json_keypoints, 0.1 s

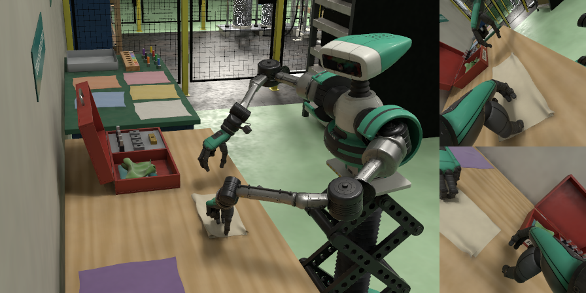R 499 -194 88, 0 0 -100, 99 14 0, 44, tips 15 18 124, 24 76 126, 6 76 125, -10 40 66, -21 39 59. L 542 96 16, 0 -2 -100, 0 100 -2, 50, tips 15 -15 124, 24 -79 125, 6 -79 125, -10 -40 66, -21 -39 60. Base. Camera 955 1486 951, -25 -88 -41, -96 26 2
{"right": {"points": [499.0, -193.9, 208.1, 467.6, -198.6, 88.1, 530.8, -189.9, 88.2], "thumb": [15.0, 17.5, 124.4], "index": [24.1, 76.3, 125.6], "middle": [6.2, 76.3, 125.1], "ring": [-9.8, 40.2, 65.7], "little": [-21.5, 39.4, 59.1]}, "left": {"points": [542.2, 98.2, 136.0, 542.3, 131.0, 15.5, 542.1, 61.5, 16.6], "thumb": [15.2, -14.6, 124.0], "index": [23.8, -79.0, 125.0], "middle": [6.2, -79.3, 125.2], "ring": [-10.0, -40.2, 66.2], "little": [-21.4, -39.3, 59.8]}, "base": [0.0, 0.0, 0.000]}

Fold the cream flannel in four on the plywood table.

{"right": {"points": [499.1, -193.9, 208.1, 467.6, -198.6, 88.0, 530.9, -189.9, 88.1], "thumb": [15.1, 17.3, 124.4], "index": [24.1, 75.9, 125.6], "middle": [6.2, 75.9, 125.0], "ring": [-9.9, 40.1, 65.7], "little": [-21.2, 39.0, 58.3]}, "left": {"points": [541.4, 98.2, 130.7, 541.4, 130.8, 10.1, 541.3, 61.7, 11.2], "thumb": [15.2, -14.5, 124.0], "index": [23.8, -79.1, 125.0], "middle": [6.2, -79.5, 125.2], "ring": [-10.0, -40.3, 65.6], "little": [-21.2, -39.3, 59.9]}}
